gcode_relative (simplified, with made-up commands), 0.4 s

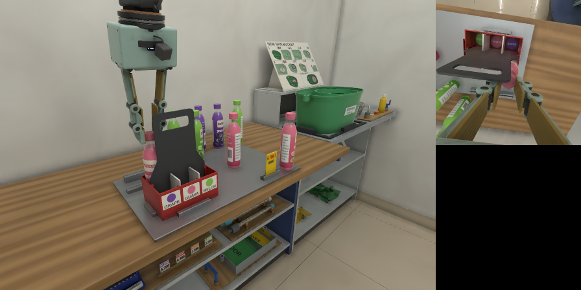R 423 -518 215, 19 0 -98, 0 100 0, 29. Camera -124 -317 383, 74 -57 -35, -62 -79 -3

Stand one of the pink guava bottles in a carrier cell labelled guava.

G91 G1 X0.0 Y0.4 Z-1.3 A-0.1 B0.0 C0.0 S41.4
